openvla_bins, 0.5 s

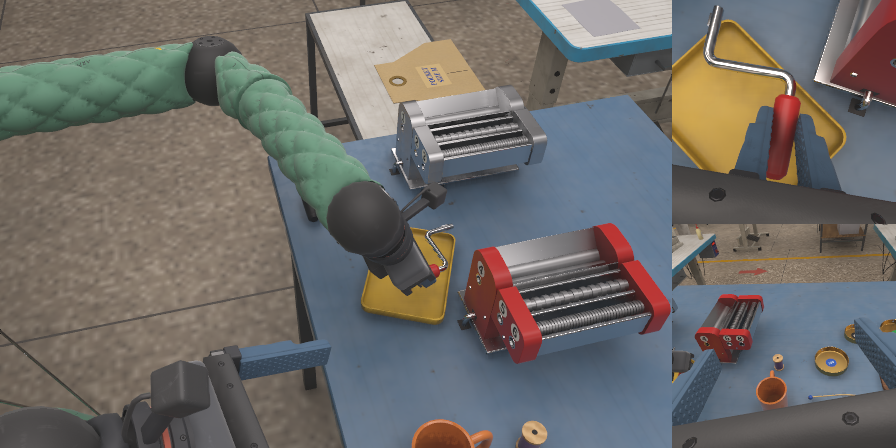R 7 137 476, 89 -7 46, 41 57 -71, 110. L 127 70 961, 45 37 81, 36 76 -55, 19. Camera 1609, -1 -68 -73

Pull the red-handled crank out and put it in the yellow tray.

128 128 128 128 128 128 255 128 144 144 128 127 127 0
